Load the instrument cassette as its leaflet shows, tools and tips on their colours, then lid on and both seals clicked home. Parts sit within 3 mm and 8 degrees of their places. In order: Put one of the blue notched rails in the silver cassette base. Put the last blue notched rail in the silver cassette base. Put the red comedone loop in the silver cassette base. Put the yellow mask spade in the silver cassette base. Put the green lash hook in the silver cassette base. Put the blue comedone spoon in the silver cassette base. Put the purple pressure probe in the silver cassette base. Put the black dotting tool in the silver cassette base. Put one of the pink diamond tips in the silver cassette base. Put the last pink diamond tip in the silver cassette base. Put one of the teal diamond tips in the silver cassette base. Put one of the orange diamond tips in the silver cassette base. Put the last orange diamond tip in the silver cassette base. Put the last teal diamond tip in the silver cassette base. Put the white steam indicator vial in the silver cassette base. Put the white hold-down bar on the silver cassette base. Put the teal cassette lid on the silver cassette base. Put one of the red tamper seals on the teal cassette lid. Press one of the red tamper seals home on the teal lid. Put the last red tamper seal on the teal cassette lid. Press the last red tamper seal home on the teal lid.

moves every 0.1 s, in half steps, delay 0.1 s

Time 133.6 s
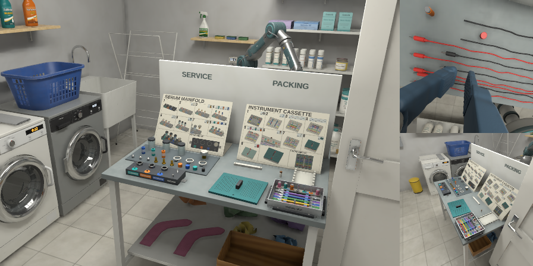C522 R659680762500600502410499543019e629550828

R543528390497490500500
R541528395497492497500
R539530403497492497500
R529530429
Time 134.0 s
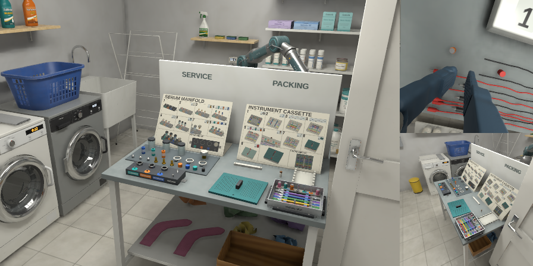C522 R667686739500600502407499538019e634571815

R516528458496496499500
R506516481
hold
R501500501
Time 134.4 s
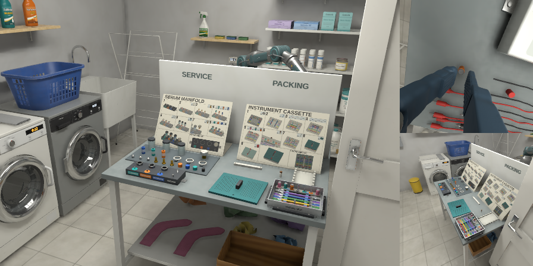C522 R670691731500600500406500535019e636585809

hold
hold
hold
R500514500
R501528499
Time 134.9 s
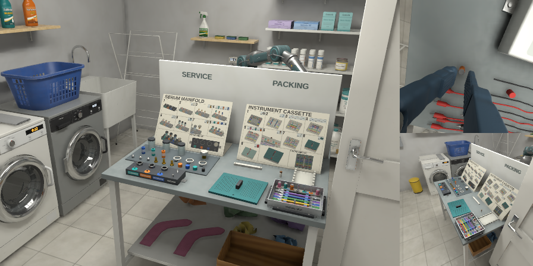C522 R670690731500600500406500535019e636585810

R501536499
R501534501
R501528501
R501520501
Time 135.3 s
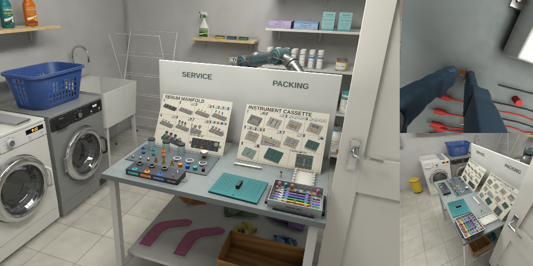C522 R671697730500600500406500535019e636590808

hold
hold
hold
hold
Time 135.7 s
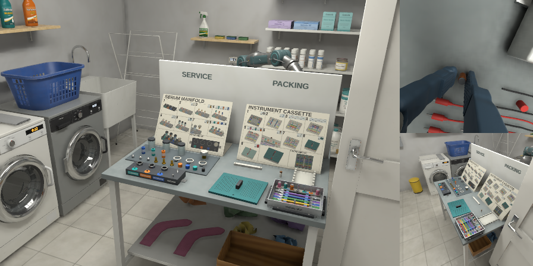C522 R671700730500600500406500535019e637591808

R500500500500500500492
hold
hold
hold
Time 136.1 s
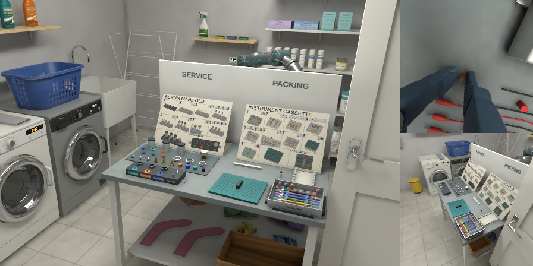C522 R671700730500600500406500535013e637592808

hold
R500492503
R496482504500502500497
R485460508
